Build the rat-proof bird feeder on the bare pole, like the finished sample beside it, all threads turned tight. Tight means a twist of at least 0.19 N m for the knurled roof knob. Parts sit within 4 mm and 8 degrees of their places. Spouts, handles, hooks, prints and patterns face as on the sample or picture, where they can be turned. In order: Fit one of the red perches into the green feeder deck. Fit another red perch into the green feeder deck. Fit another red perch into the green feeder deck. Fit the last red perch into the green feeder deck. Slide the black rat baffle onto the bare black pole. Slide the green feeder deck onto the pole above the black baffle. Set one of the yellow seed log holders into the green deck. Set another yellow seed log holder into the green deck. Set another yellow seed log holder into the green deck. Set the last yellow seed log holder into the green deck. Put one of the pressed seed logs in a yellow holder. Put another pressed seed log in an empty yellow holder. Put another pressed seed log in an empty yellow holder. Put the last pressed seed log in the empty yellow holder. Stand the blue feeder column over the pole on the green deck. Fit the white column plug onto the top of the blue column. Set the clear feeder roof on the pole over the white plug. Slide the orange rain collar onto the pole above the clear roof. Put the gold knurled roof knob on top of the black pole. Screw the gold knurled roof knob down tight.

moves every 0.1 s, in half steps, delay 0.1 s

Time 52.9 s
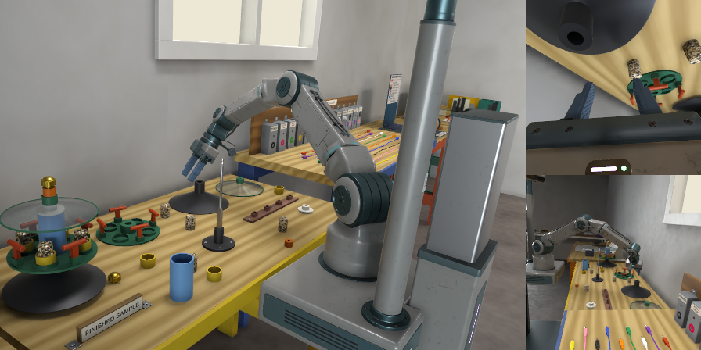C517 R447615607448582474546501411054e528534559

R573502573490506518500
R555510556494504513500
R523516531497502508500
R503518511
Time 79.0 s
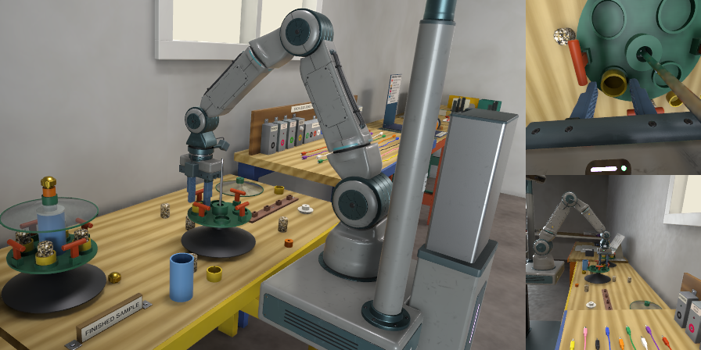C517 R463612539499600500583501444044e524497508

R501374511
R502370520
R499376534
R499392548
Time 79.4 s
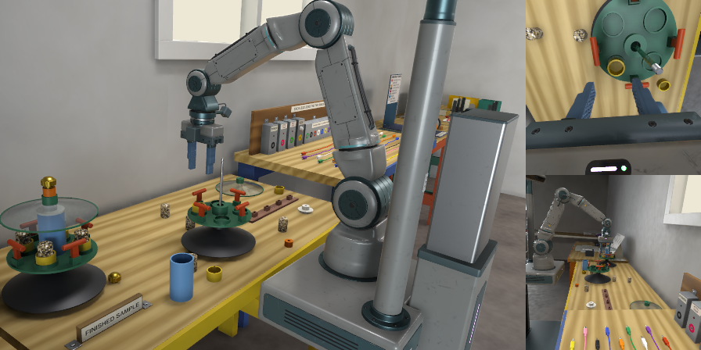C517 R463586541498600500583501444051e533492502

R496426564
R497464579
R500508595
R511538605
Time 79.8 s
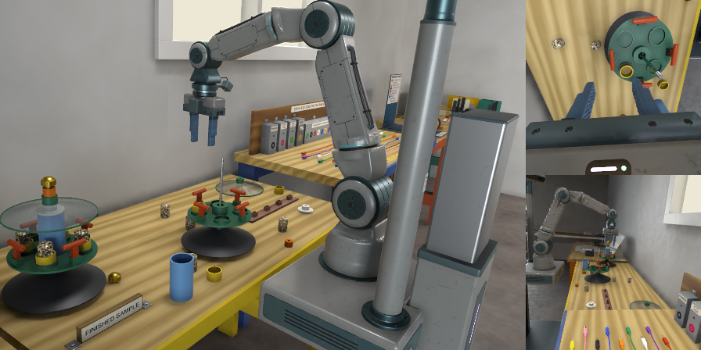C517 R463573555499600500583501444051e534492504

R537556605
R561558600
R584556589
R596552580
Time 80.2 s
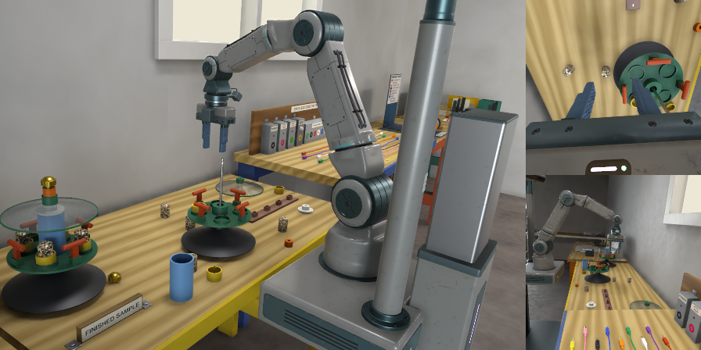C517 R469582573499600500583501444051e530497515

R604550573
R608546568
R612544562e535506533
R615544559e537506535
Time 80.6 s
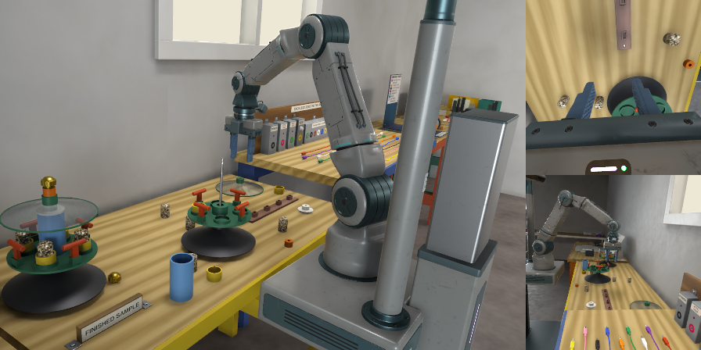C517 R492593590499600500583501444051e534498521

R618542556e537508535
R619542554
R618540550
R621540549
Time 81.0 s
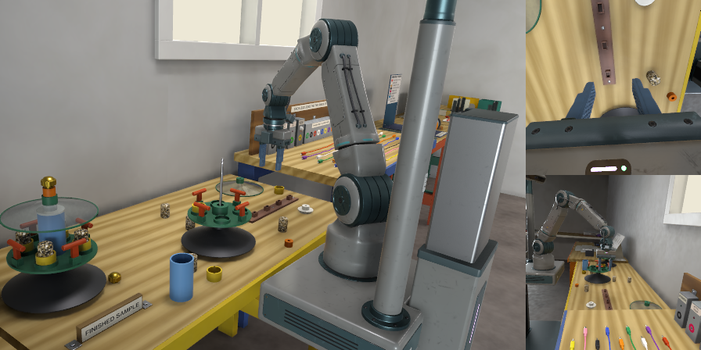C517 R515602601499600500583501444051e542500528

R621540549
R620540550
R619542548
R619544548
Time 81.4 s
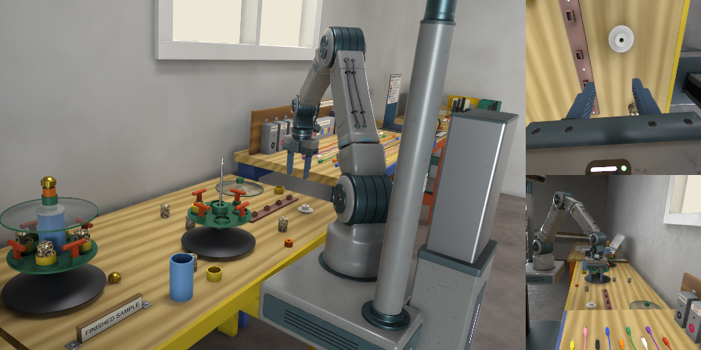C517 R540610611499600500583501444051e549503536

R619548548
R617550547
R613554546
R604558543
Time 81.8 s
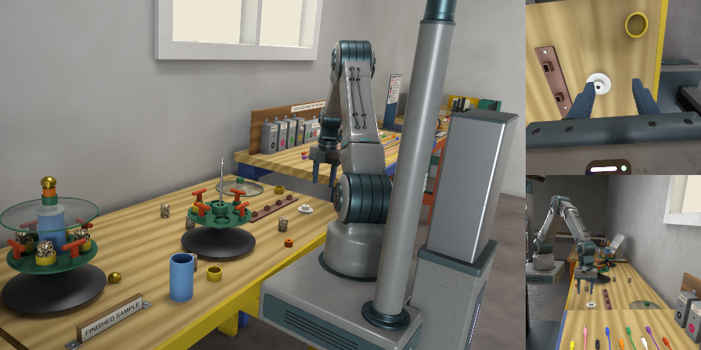C517 R563619621500600500583500444051e558511547

R585560535
R563556525e539542534
R535542514
R515530507
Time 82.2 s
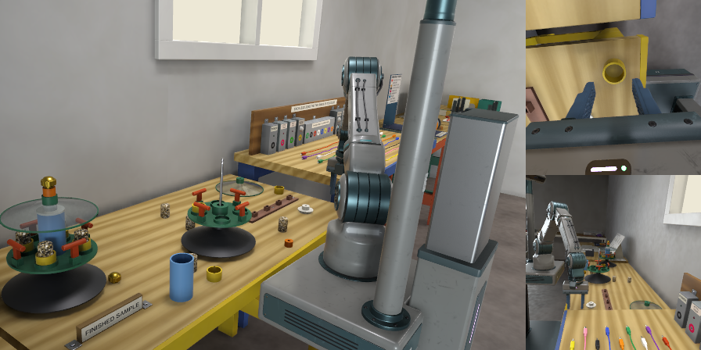C517 R579631627500600500583500444051e567520556

R502516501
hold
hold
hold
R498502499
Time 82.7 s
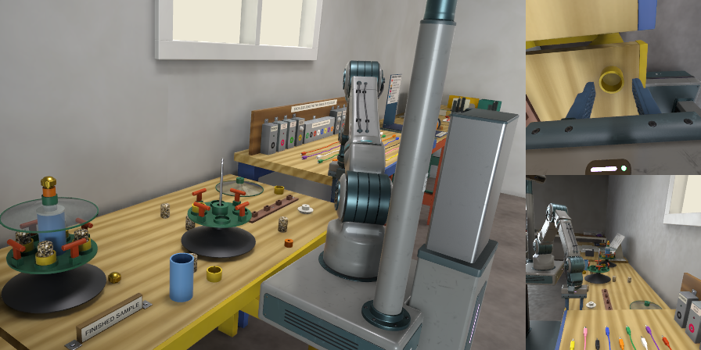C517 R580634627500600500583500444051e569523558

R497512501
R497522503503500499500
R497528503
R498524499
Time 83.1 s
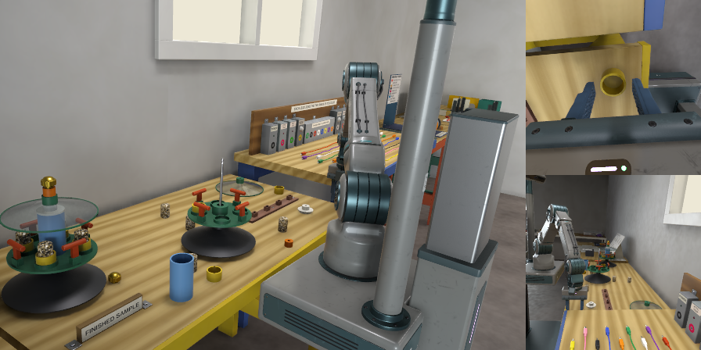C517 R580636628500600501583500444051e568524559

R500518500
R500510500
hold
hold
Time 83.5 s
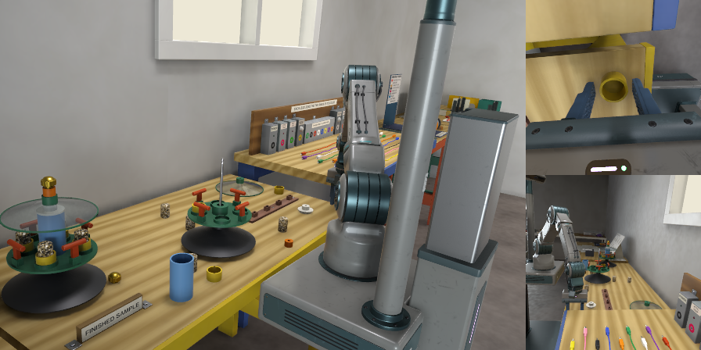C517 R580640628501600501583500444051e568526560

R500500500500500500481
hold
hold
hold
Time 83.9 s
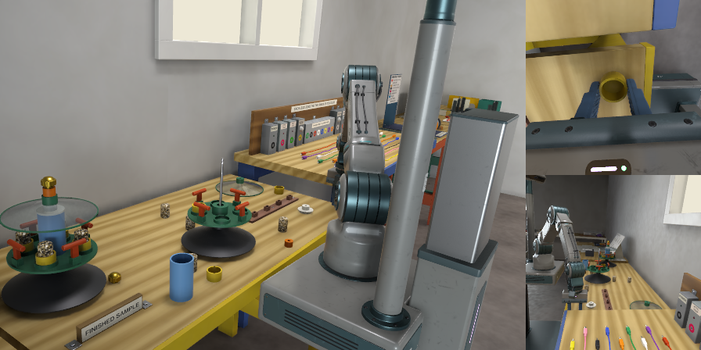C517 R580640628501600501583500444036e568526560

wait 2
R498482499
R494462494
R478438470
R458428442
R439428417
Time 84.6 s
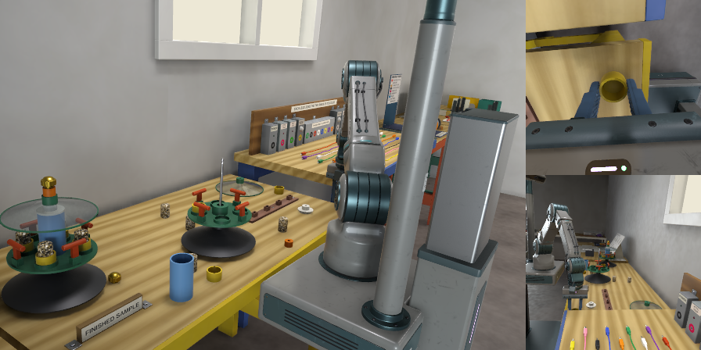C517 R579635627501600502583500444036e567521556

R425438401
R420450391
R417458388
R418464386
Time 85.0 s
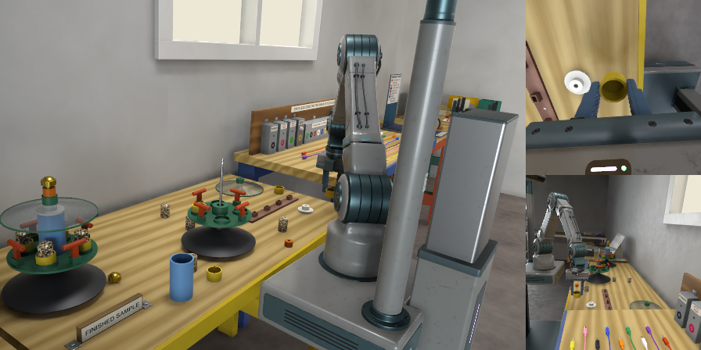C517 R565621608501600502583501444036e560505540

R415468388
R415470388
R413470389
R409472392
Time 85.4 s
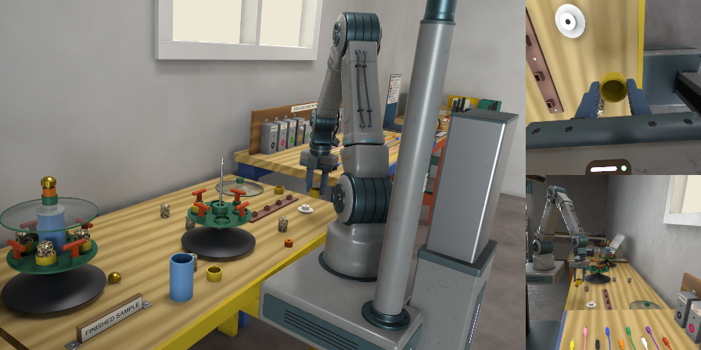C517 R548614585500600502583501444036e554494521

R406472395
R402472400
R397470405
R389472417
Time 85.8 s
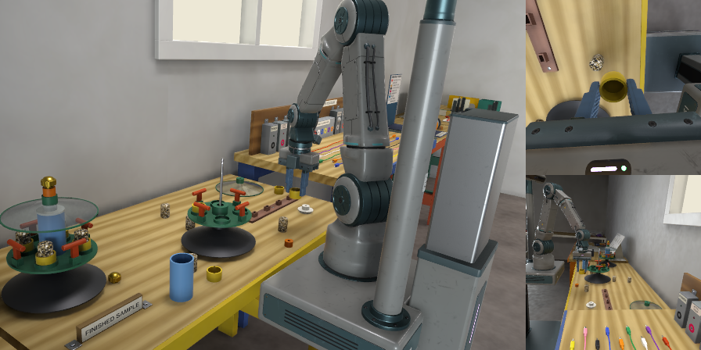C517 R532610566500600502583501444036e552489504

R381474427
R377484444
R380496460
R403522474
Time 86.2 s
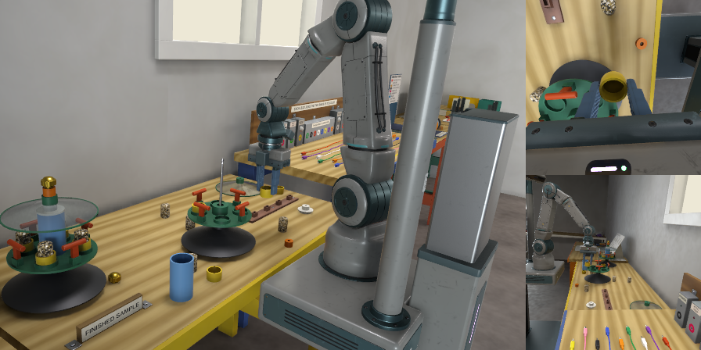C517 R509604550500600501583501444036e549488497

R432542484e458516543
R467546491
R488536498
R498520499
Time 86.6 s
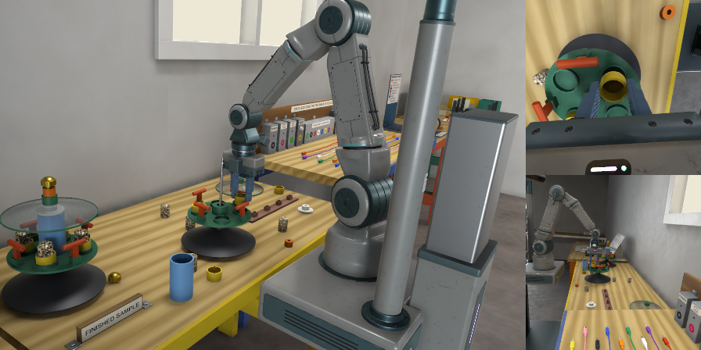C517 R491610544500600501583501444036e541491504

hold
R501500503
hold
hold
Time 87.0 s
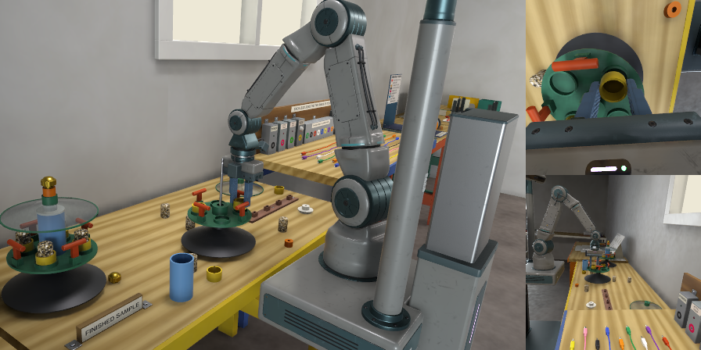C517 R491613544499600501583501444036e540491506

hold
R500500500
R501502498
R503506499
R503510499
R503512499
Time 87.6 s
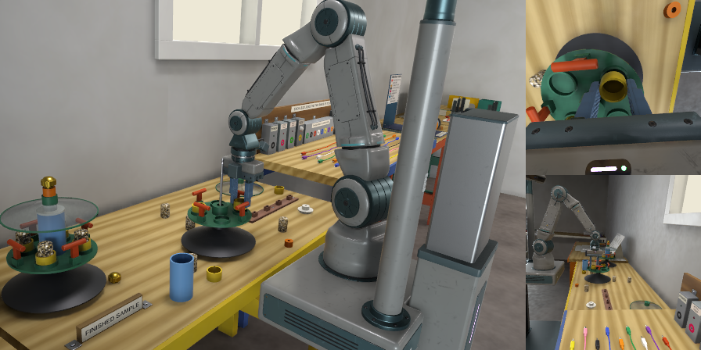C517 R491613544499600501583501444036e540491506

R500512500
R500512500
R500510500
hold
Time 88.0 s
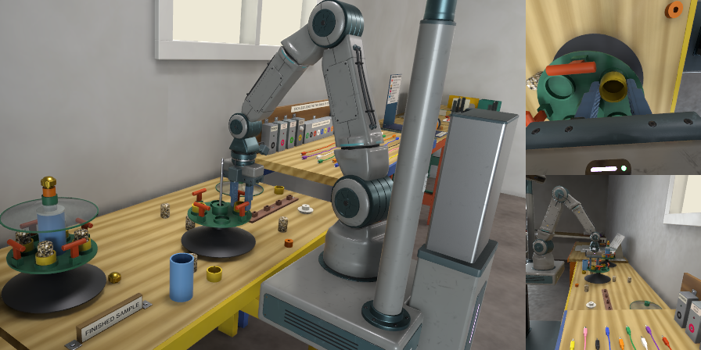C517 R492615544499600501583501444036e539492507

hold
hold
R500500500500500500510
R500500500500500500508
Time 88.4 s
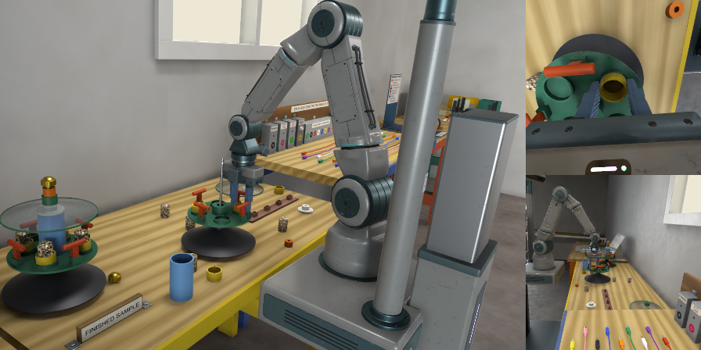C517 R492616544499600501583501444036e538492508

hold
R500488500
R499470502
R503446511
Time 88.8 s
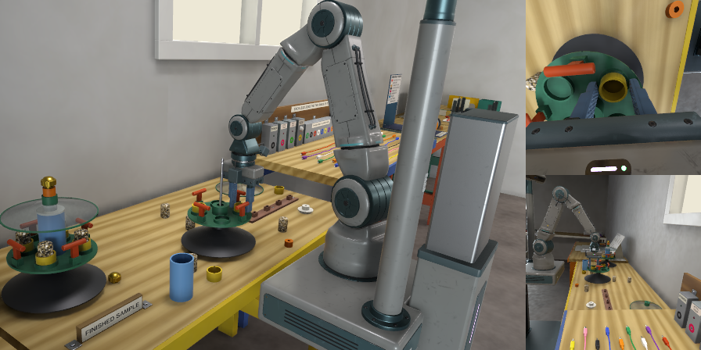C517 R492616544499600501583501444044e539492507

R506426525500500500507
R516428554
R526448587
R536478615
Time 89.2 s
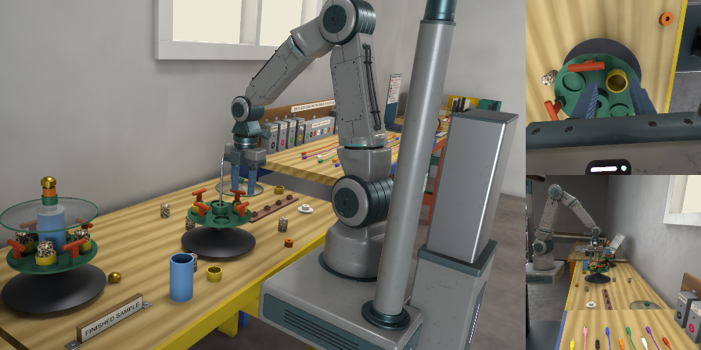C517 R493603549499600501583501444044e544489502

R541502632
R542520634
R542532634
R540538633
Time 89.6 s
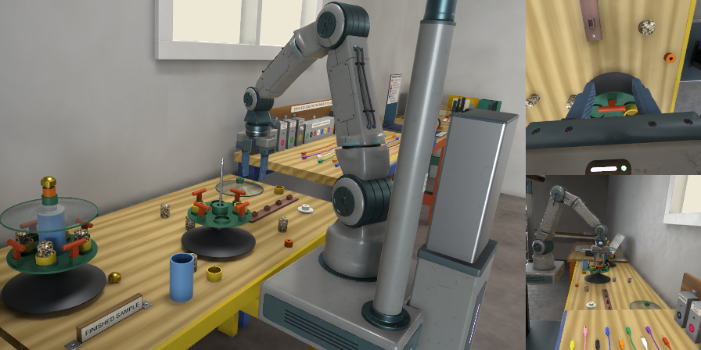C517 R501601574500600501583501444051e542493514

R541542632
R541542632e499558597
R541542632e505564599
R538542633
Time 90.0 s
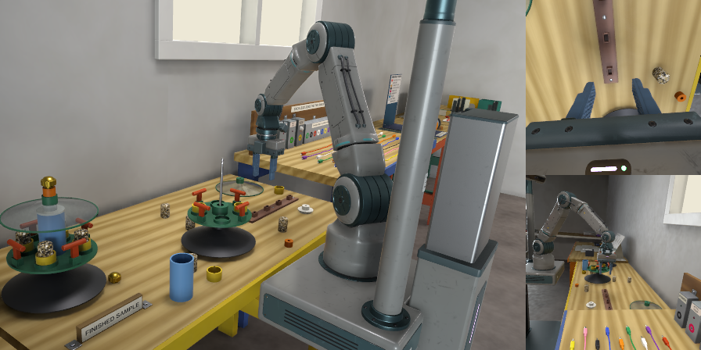C517 R509609600500600501583500444051e540503533

R538542633
R538542633
R538540633
R535540630
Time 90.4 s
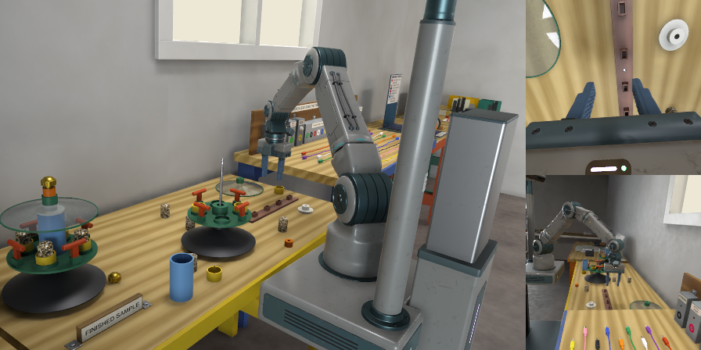C517 R517617626500600501583500444051e541519552

R530540624
R528540613
R522544598
R517544571
